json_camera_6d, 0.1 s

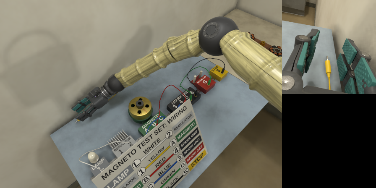R -293 90 914, -78 62 8, -49 -69 54, 44. Camera 1626, -7 -59 -81
{"arm": {"position": [-0.293, 0.090, 0.914], "rotation": [-0.387, -0.385, -0.838, -0.487, -0.686, 0.540], "gripper": 0.044}}

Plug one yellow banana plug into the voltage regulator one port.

{"arm": {"position": [-0.294, 0.091, 0.919], "rotation": [-0.387, -0.383, -0.839, -0.484, -0.690, 0.539], "gripper": 0.044}}
